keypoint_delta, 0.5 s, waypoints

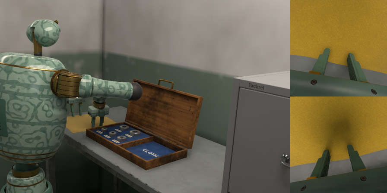R -244 618 1847, -10 98 15, 80 -1 59, 39. L -400 618 2057, 10 98 -14, -81 0 -58, 40. Base. Camera 1474, 1 23 97, 100 -5 0

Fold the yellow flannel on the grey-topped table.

R500504500 L500504500500500500500500500 B500500500
